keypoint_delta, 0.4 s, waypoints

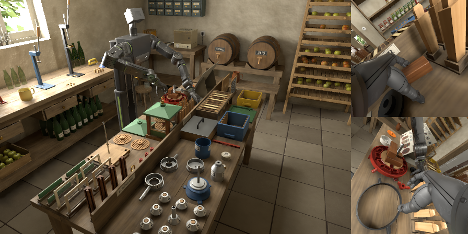R -118 728 1736, 1 100 1, 81 -1 58, 55, tips 13 6 105, 20 73 105, 6 73 106, -9 34 56, -18 33 50. L 151 876 1820, 0 97 -23, -73 15 67, 81, tips 13 10 103, 20 -87 105, 5 -89 106, -8 -34 55, -17 -33 50. Base. Camera 907, -1 47 88, 100 2 0

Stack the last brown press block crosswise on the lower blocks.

R500500500504500503496500498t500501500i500499500m500500500r500500500l501500499 L482501518499499499499499500t500500500i501497499m500500500l500500500 B500500500
